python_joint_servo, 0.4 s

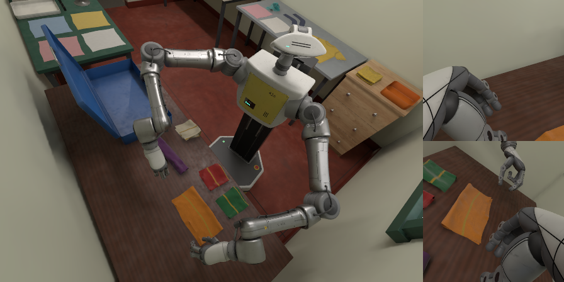R joints 82 59 -83 103 101 -41 -13, 671 -136 928, 0 0 -100, 37 93 0, 32, tips 15 27 134, 26 75 135, 7 75 135, -11 44 71. L joints 51 51 -47 85 85 -39 18, 773 198 891, -2 -52 -86, -92 34 -18, 31, tips 15 -27 134, 25 -74 135, 7 -75 135, -11 -44 71. Torso joints 679. Base. Camera 868 184 1776, -48 -26 -84, -64 75 14
right.servo_j([1.424, 1.035, -1.457, 1.790, 1.760, -0.715, -0.231])
right.gripper.move(0.032)
right.move_thumb(0.015, 0.027, 0.134)
right.move_index(0.026, 0.075, 0.135)
right.move_middle(0.007, 0.075, 0.135)
right.move_ring(-0.011, 0.044, 0.071)
left.servo_j([0.894, 0.892, -0.822, 1.489, 1.486, -0.689, 0.310])
left.gripper.move(0.031)
left.move_thumb(0.015, -0.027, 0.134)
left.move_index(0.025, -0.074, 0.135)
left.move_middle(0.007, -0.075, 0.135)
left.move_ring(-0.011, -0.044, 0.071)
torso.move(0.679)
base.move(0.000, 0.000, 0.000)

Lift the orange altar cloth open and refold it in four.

right.servo_j([1.442, 0.967, -1.478, 1.742, 1.766, -0.705, -0.237])
right.move_index(0.026, 0.074, 0.135)
right.move_middle(0.007, 0.074, 0.135)
left.servo_j([0.917, 0.911, -0.800, 1.497, 1.652, -0.836, -0.002])
left.move_thumb(0.014, -0.027, 0.134)
torso.move(0.678)
